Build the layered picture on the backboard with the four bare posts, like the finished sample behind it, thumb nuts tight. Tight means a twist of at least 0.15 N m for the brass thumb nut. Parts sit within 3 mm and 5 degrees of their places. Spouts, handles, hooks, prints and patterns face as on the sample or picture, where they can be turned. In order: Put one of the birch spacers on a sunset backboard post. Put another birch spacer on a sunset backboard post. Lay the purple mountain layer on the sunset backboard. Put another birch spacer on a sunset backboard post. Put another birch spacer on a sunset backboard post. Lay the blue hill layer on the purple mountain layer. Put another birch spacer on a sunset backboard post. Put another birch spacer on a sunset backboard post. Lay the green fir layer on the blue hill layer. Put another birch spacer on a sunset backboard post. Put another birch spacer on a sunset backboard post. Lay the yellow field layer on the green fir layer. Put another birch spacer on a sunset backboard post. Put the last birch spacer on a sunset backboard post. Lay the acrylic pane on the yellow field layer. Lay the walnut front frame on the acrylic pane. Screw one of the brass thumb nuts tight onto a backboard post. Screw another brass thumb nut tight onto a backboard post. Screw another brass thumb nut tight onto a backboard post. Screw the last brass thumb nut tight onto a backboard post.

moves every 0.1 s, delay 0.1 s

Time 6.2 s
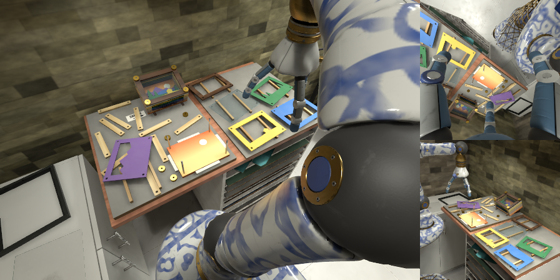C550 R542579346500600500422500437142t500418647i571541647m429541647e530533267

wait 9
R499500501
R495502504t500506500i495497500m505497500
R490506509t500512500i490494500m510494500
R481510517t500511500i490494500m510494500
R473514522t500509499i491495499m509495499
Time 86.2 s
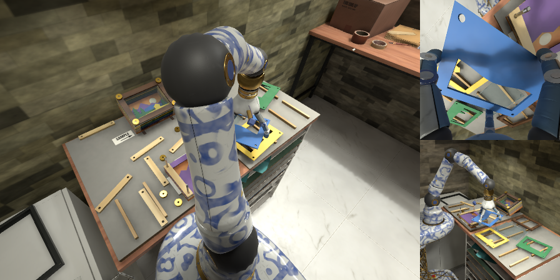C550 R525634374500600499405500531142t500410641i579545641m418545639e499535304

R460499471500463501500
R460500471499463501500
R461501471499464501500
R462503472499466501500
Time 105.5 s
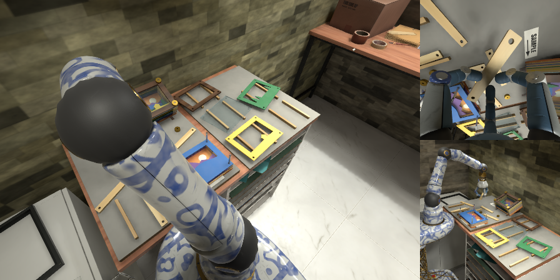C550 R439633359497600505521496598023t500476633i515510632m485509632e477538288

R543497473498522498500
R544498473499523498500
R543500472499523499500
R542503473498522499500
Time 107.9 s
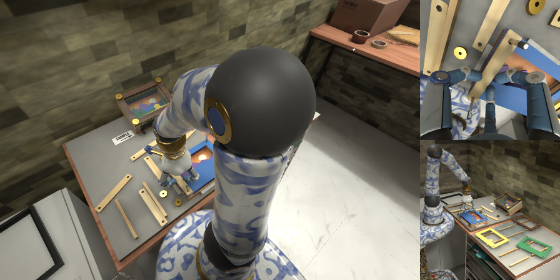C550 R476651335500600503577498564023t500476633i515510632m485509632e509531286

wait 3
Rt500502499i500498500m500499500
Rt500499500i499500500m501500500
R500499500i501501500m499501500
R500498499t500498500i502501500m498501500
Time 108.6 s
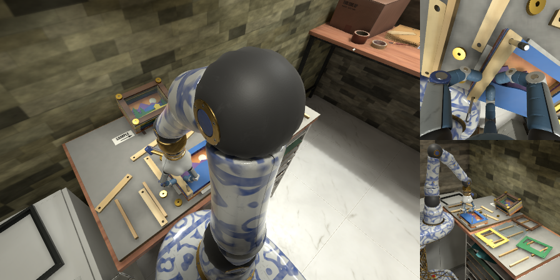C550 R476651335500600503577498564023t500476633i515510632m486510632e509531286

R500495499t500497500i505502500m495502500e513500504
R500491500t500495500i508504500m492504500e521501505
R500481500t500497500m492504501e534503505
R500472500t500499500i505502501e541505503
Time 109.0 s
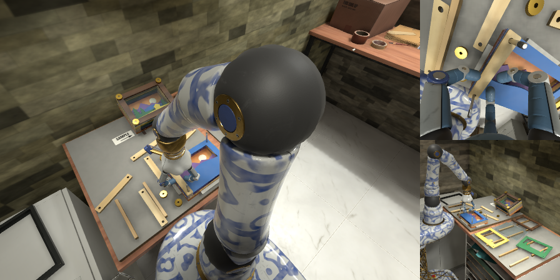C550 R476648335500600503577498564034t500472633i520512632m480512632e520531288

R501473501
R500480501m499500500
R500489500
hold
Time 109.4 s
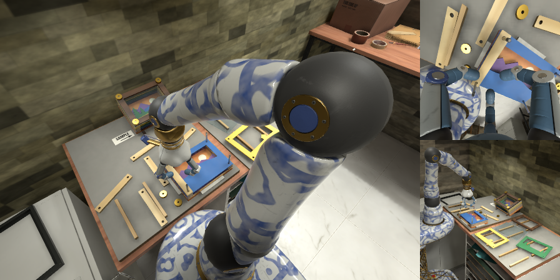C550 R476638335500600503577498564039t500472633i524513633m476514633e530533288

hold
hold
R499499505500504500500t500501500m501500500
R499498512499510500500
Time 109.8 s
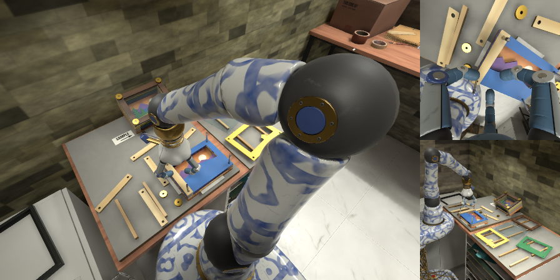C550 R476638335500600503578498563039t500472633i524513633m476514633e528533288

R499496522499518501500
R498496532499525501500
R499499537499529500500
R498503540500531500500
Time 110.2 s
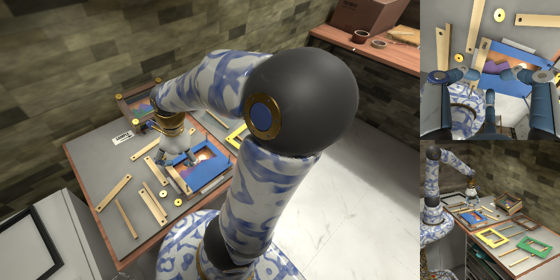C550 R476636346500600501593500536038t500473633i524513633m477514633e506531286

R498510542501532500500
R498518543500532500500
R499523543500532501500
R499523541500532501500
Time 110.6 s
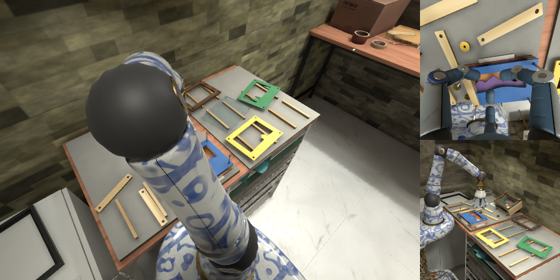C550 R475642365501600500599499488038t500473633i524513633m477514633e474541296

R499523537500530501500
R498523531500525500500
R499518521500518500500
R500512512501511501500
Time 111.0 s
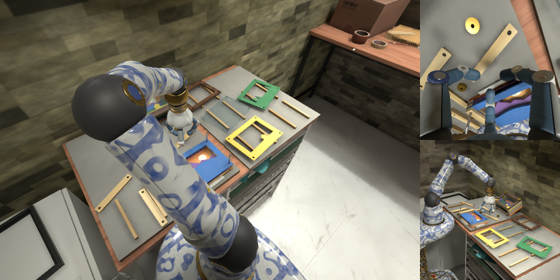C550 R475652380501600499586498449038t500473633i524513633m477514633e463553310

R500506505501505501500
hold
hold
hold
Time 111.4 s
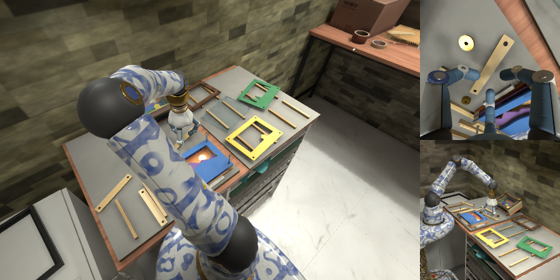C550 R475654382500600500582500443038t500473633i524513633m477514633e462554311

hold
hold
R500503500
R501507500500500499500
R501511501
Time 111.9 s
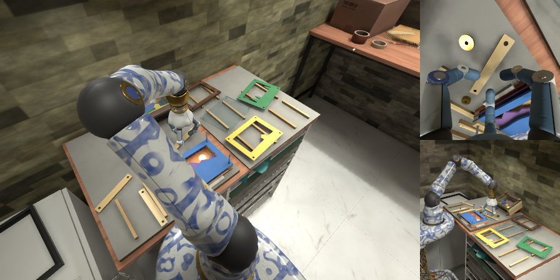C550 R475655382500600500582500443038t500473633i524513633m477514633e462555312

R500514500
R500511500
R500506500
hold
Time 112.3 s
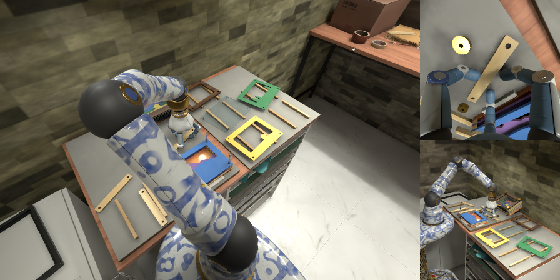C550 R475660382501600500582499443038t500473633i524513633m477514633e461557314

hold
Rt500503500i497499500m502498500
Rt500505500i495498500m504497500
Ri495497500m504497500
Rt500504500i496497500m504497500
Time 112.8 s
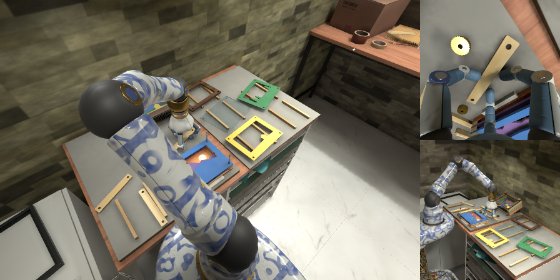C550 R475661382501600500582499443032t500476633i521512633m479512633e461557314

Rt500503500i496497500m504497500
Rt500499499i499499499m501500499
Rt500501498i497498497m503498497
Ri497497497
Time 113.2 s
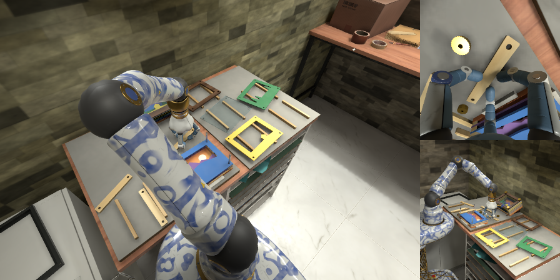C550 R475660382501600500582499443026t500477632i517511632m482511632e461557314

Rt500503499i496497498m503498498
R500498500i498498499
R500495500i499498500m501498500
R500490500
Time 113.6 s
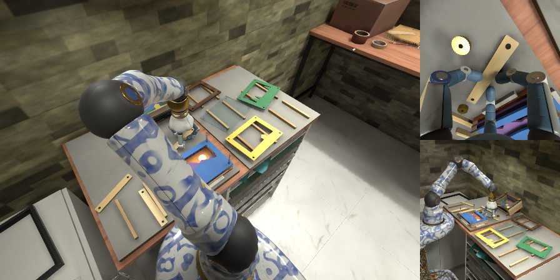C550 R475660382501600500582499443024t500477633i515510631m484510631e461556313

R501487500
R501487500
R500490500
R500495500
